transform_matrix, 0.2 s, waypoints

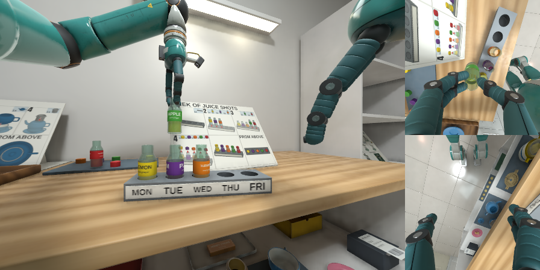R 371 14 130, 0 0 -100, 0 100 0, 126, tips 0 -75 146, 12 74 147, -12 74 147. L 360 375 220, 1 1 -100, -38 -92 -1, 15, tips 0 17 145, 12 -14 147, -12 -16 146. Base. Head 46 0. Camera 159 65 126, 70 72 0, 72 -70 0
right matrix: -1.000 0.000 0.002 0.371 0.000 1.000 -0.001 0.014 -0.002 -0.001 -1.000 0.130; gripper: 0.126; thumb: 0.000 -0.075 0.146; index: 0.012 0.074 0.147; middle: -0.012 0.074 0.147
left matrix: 0.925 -0.380 0.007 0.360 -0.380 -0.925 0.009 0.375 0.003 -0.011 -1.000 0.220; gripper: 0.015; thumb: 0.000 0.017 0.145; index: 0.012 -0.014 0.147; middle: -0.012 -0.016 0.146
base: 0.000 0.000 0.000
head: 0.799 0.000

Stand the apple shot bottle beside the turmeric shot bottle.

right matrix: -1.000 0.000 0.002 0.371 0.000 1.000 0.000 0.014 -0.002 0.000 -1.000 0.130
left matrix: 0.925 -0.380 0.008 0.381 -0.380 -0.925 0.005 0.325 0.006 -0.008 -1.000 0.224; gripper: 0.000; thumb: 0.000 0.002 0.139; index: 0.012 -0.002 0.142; middle: -0.012 -0.004 0.141
